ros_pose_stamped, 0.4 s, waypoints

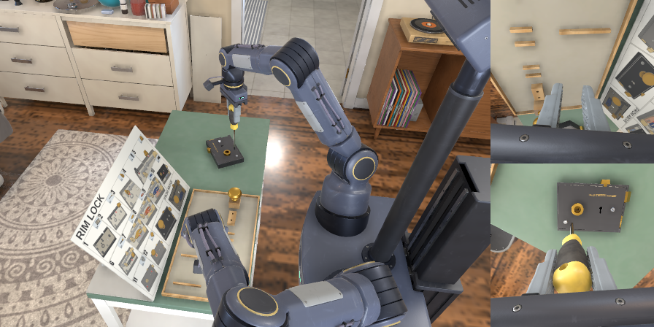R 436 -442 203, -1 0 -100, 60 -80 -1, 33. L 452 3 116, 15 -49 -86, 98 -2 19, 22. Base. Camera 290 564 948, 7 -72 -69, -99 -12 3
right_pose: {position: {x: 0.4356, y: -0.4418, z: 0.2034}, orientation: {x: -0.949, y: -0.316, z: 0.007, w: 0.001}}
right_gripper: {position: 0.0333}
left_pose: {position: {x: 0.4522, y: 0.0026, z: 0.1158}, orientation: {x: 0.703, y: 0.659, z: -0.116, w: 0.241}}
left_gripper: {position: 0.0219}
base: {forward: 0.0000, left: 0.0000, turn_left: 0.000}

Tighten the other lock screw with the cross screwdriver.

right_pose: {position: {x: 0.4533, y: -0.4574, z: 0.2091}, orientation: {x: -0.707, y: -0.707, z: 0.002, w: 0.002}}
right_gripper: {position: 0.0000}
left_pose: {position: {x: 0.4521, y: 0.0027, z: 0.1157}, orientation: {x: 0.703, y: 0.659, z: -0.116, w: 0.241}}
base: {forward: 0.0000, left: -0.0001, turn_left: 0.000}
